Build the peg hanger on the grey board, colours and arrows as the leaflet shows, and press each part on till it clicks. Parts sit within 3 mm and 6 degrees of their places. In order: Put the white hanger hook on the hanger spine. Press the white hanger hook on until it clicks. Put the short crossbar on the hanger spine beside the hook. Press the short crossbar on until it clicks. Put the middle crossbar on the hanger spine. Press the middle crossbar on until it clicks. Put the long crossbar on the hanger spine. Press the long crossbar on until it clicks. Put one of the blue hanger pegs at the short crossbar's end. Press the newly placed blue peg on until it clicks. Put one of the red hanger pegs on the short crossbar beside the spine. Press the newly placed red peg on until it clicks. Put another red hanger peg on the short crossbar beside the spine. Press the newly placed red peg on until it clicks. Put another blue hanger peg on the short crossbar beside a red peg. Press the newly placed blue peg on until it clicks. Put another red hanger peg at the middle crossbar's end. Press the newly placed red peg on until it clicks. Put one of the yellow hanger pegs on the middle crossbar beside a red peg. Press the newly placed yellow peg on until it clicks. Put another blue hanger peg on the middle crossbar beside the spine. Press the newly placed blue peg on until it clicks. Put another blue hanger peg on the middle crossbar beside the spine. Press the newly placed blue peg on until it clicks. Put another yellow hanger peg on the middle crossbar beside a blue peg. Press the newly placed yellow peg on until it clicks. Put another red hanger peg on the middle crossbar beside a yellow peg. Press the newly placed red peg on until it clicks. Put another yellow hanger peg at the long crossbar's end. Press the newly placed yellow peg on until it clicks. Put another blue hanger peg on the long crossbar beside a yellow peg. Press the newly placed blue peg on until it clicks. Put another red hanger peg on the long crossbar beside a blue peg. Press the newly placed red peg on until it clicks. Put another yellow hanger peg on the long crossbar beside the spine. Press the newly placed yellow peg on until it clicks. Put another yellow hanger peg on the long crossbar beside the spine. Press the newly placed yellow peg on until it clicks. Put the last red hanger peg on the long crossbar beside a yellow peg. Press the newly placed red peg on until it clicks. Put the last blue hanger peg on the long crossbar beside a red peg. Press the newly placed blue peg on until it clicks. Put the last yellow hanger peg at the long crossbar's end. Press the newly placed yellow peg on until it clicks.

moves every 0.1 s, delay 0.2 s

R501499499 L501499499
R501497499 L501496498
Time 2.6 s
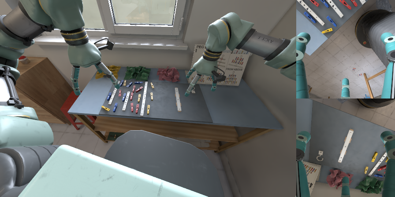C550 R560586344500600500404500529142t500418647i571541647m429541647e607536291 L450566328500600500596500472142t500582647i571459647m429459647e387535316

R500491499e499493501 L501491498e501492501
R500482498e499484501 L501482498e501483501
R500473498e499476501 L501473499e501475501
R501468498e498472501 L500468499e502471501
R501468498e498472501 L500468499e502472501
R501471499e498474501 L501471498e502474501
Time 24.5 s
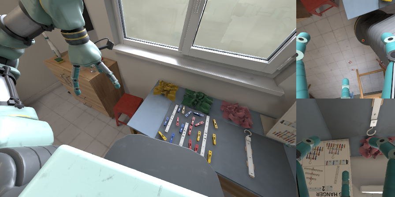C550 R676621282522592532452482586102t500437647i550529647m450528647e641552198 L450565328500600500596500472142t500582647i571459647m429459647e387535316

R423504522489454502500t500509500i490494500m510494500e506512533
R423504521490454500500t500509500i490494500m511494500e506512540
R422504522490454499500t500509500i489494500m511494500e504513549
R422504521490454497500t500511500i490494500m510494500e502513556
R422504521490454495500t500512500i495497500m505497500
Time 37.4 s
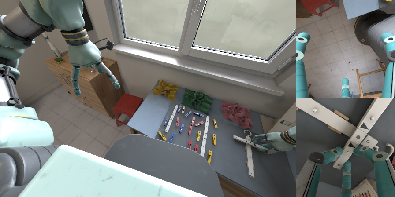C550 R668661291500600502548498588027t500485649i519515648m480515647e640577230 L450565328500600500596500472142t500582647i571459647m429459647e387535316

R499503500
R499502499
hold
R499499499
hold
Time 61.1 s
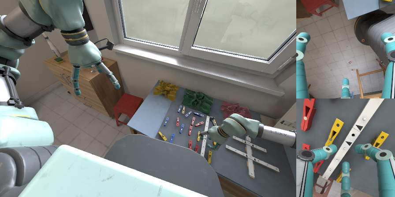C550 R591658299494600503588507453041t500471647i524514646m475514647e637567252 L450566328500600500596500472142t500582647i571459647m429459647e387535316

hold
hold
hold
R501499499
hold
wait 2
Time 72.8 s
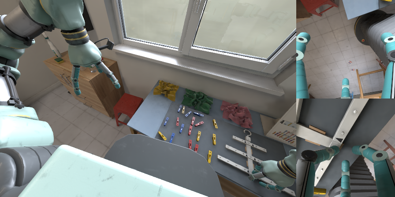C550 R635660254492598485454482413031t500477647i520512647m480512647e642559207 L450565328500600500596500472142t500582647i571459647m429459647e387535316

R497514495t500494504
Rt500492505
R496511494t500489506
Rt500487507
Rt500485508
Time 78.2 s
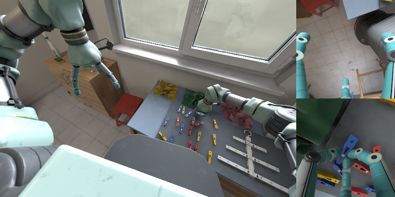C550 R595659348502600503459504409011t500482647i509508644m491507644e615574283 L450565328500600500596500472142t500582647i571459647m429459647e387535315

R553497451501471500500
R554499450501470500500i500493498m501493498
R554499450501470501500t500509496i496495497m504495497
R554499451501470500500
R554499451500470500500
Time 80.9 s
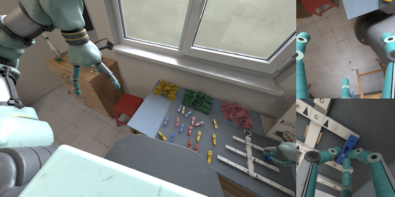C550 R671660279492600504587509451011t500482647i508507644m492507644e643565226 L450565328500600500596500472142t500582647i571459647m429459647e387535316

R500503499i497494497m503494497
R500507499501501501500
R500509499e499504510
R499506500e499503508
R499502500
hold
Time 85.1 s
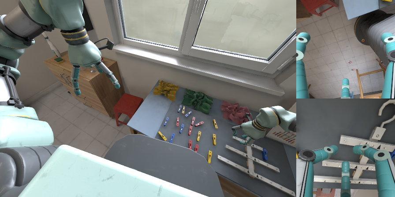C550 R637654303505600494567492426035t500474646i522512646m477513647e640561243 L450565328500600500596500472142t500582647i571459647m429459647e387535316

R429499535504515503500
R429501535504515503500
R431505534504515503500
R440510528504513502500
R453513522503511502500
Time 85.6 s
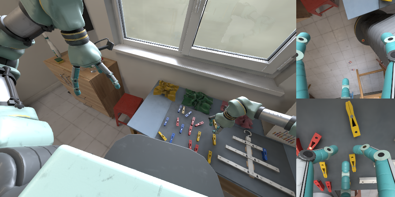C550 R605655319500600500548500412035t500474646i522512646m478513647e634566259 L450566328500600500596500472142t500582647i571459647m429459647e387535316

R472510512
R487504505
hold
R501498499501500500500
hold
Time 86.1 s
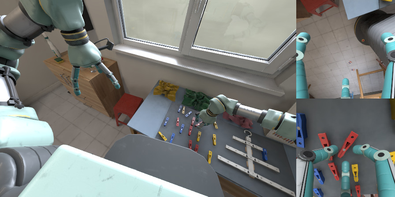C550 R589659327498600503537503407035t500474646i522512646m478513647e626573271 L450566328500600500596500472142t500582647i571459647m429459647e387535316

R501499499
hold
hold
R501499499
R502499498
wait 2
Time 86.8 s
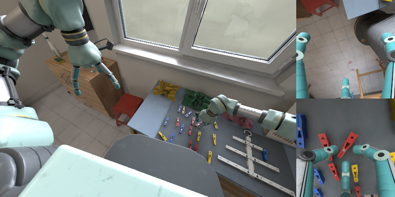C550 R590659327498600503537504407035t500474646i522512646m478513647e626573270 L450566328500600500596500472142t500582647i571459647m429459647e387535316

R500499499
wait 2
R499506499t500508500i496498500m504497500
R499512499t500510500
R500514499t500504500m505497500
R500510499t500504500i496498500m505498500
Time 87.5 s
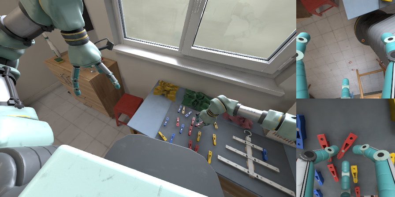C550 R590660327498600503537504407030t500478646i520512646m479512647e626573270 L450566328500600500596500472142t500582647i571459647m429459647e387535316

R500505499t500499500i496498500m505498500
Ri496498500m504498500
Rt500502499i498498499m502498498
Rt500507497i496496497m505496496
R500497499t500510496i493494495m508494495
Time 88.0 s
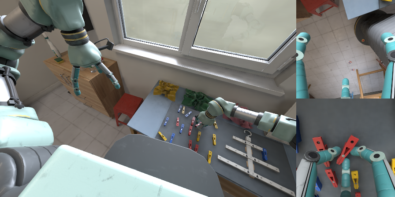C550 R590664327498600503537504407020t500481647i515510647m485509647e625576271 L450566328500600500596500472142t500582647i571459647m429459647e387535316

R500494499i493494496
R500488499t500509496m505494497
R502483498t500510496i498495498m502494498
R513479491500497500500t500509496m500494499
R527478483500493500500i500494499
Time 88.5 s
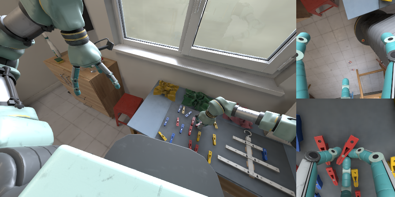C550 R590662327498600503537504407013t500482646i510508644m490508644e625575270 L450566328500600500596500472142t500582647i571459647m429459647e387535316

R546484472501488500500
R559492465501485500500
R566498459501483501500i501494499m500493499
R568499459501482501500
R568499459501482501500
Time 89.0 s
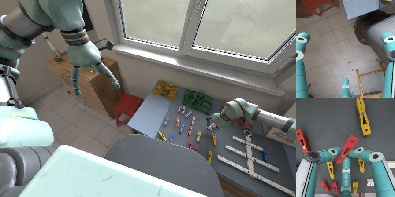C550 R606655317498600504550504414013t500482646i511508644m490508644e634568259 L450566328500600500596500472142t500582647i571459647m429459647e387535316

R568499460501482501500i501494499m499493499
R567499459501482501500
R567499459501482501500
R567502459501482500500t500510495i502493499m498493499
R565505460501482500500
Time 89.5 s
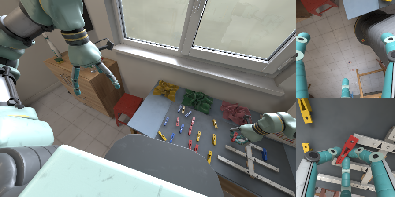C550 R637655300495600505572507431013t500482646i511508644m490507645e642564236 L450566328500600500596500472142t500582647i571459647m429459647e387535316

R556510466501484500500
R544512473501488500500
R526510484500493500500
hold
R501499499
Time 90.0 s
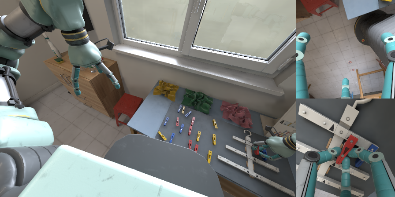C550 R662660285492600505586509449013t500482646i511507644m489507645e643564226 L450566328500600500596500472142t500582647i571459647m429459647e386535316

hold
hold
hold
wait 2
R498498500500499500500
hold
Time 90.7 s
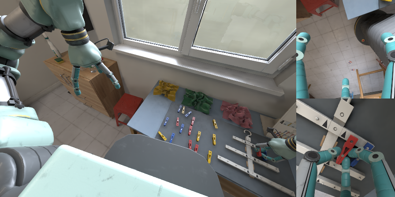C550 R663660284492600504587509451013t500481646i511507644m489507645e643565226 L450566328500600500596500472142t500582647i571459647m429459647e387535316

hold
hold
R499502499500500501500
R499506499
R499508499e499503509
R499507499
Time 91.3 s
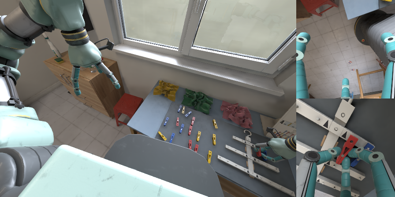C550 R663660284492600504587509451013t500481646i511507644m489507645e643565226 L450566328500600500596500472142t500582647i571459647m429459647e387535316

hold
R499501499
R499499499
hold
hold
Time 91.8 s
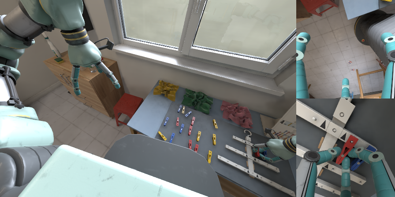C550 R663663284491600504587509451013t500481646i511507644m489507645e642565228 L450565328500600500596500472142t500582647i571459647m429459647e387535316

R499499499t500506498i501497500m499497500
Rt500501500i499500500m501500500
R498498497t500498500i501501500m499501500
R497494497t500497500i503501500m497501500
R498485497499500500500t500496499i505501500m495501500
R501477499498500498500t500493500i509504501m490505501
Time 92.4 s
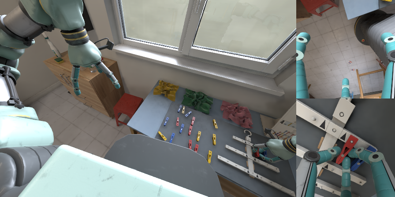C550 R663664283491600504587509451015t500480647i511508644m490508645e642565228 L450565328500600500596500472142t500582647i571459647m429459647e387535316

R510479505494500489500i509505502m490505502
R519487510491500481500i508504502m492505501
R519497512491500480500m495503501
R514502509493500486500i503501501
R507508503496500492500
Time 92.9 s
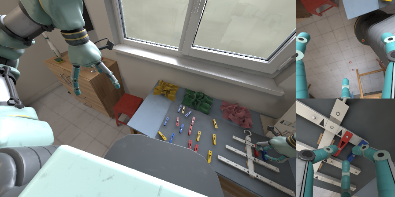C550 R666657284502600498587497451035t500472647i521513646m479512646e643562229 L450565328500600500596500472142t500582647i571459647m429459647e387535316

R502511500m499500500
R500513498
R500515498
R502515497
Rt500494503
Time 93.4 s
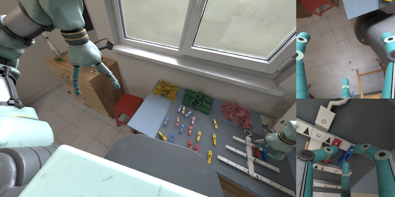C550 R671659287515599492586483452037t500475645i524513647m476514646e642564235 L450565328500600500596500472142t500582647i571459647m429459647e387535316

Rt500492504
Rt500490505
Rt500488506
R505510495t500493505i499500500m501499500
R504502496t500495503i495498499m504498499
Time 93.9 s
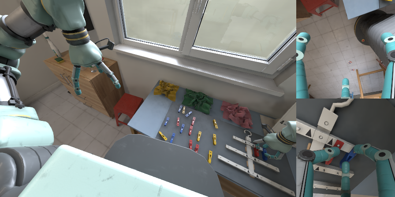C550 R671660288514599493586485452035t500478643i524513647m476514646e643565236 L450566329500600500596500472142t500582647i571459647m429459647e389535317

R502493497t500500501i491495497m508495497
R490485503499500499500t500504499i488493495m511494495
R474480512500500501500t500506498m509495496
R452482522502500502500t500497502i506503503m494503503
R438489529502500503500t500494503i510505504
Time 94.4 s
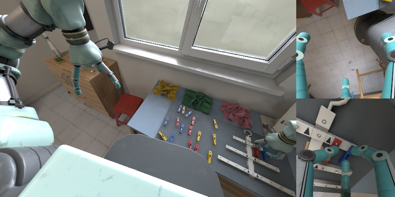C550 R669658287514599492586483452024t500477645i516510644m483510644e642563234 L450565328500600500596500472142t500582647i571459647m429459647e387535316

R430495535502500504500m492505504
R429498536502500504500
R430499536502500505500e490502537
R430499535502500504500
R430498535502500505500
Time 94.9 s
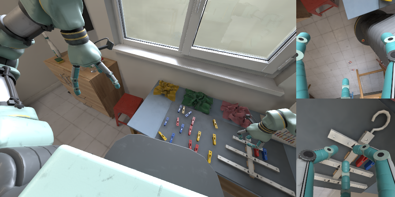C550 R644654300510599495587489452035t500474647i522512646m478513647e641562241 L450565328500600500596500472142t500582647i571459647m429459647e387535316

R430498535503500504500
R430498535503500505500
R430499535503499504500
R430502535502499505500
R432505534502499504500
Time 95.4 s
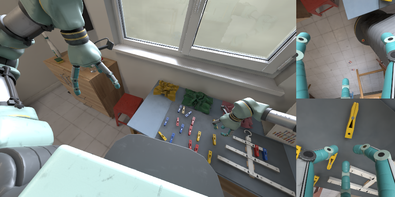C550 R613654317504600498587496451035t500474647i523513646m478513647e634564259 L450565328500600500596500472142t500582647i571459647m429459647e387535316

R441509529502500504500
R453512522502500503500
R473509513
R488505505
R499500500
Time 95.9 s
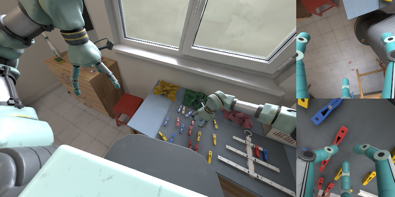C550 R585657331498600501588502452035t500474647i523512646m478513647e622570276 L450565328500600500596500472142t500582647i571459647m429459647e387535315

hold
hold
hold
hold
R501499499
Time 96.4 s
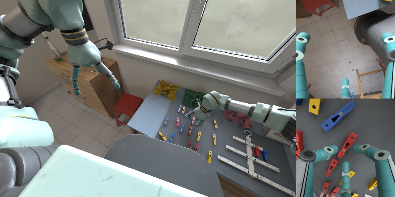C550 R582658333497600501588503452035t500474647i523512646m478513647e620572278 L450565328500600500596500472142t500582647i571459647m429459647e387535316

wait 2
R501506498t500505500i493496500m504497500
R501512498i491496500
R501514498t500506500i495498500m504497500
R501511499t500505500i496498500m505497500
Rt500505500m505497500
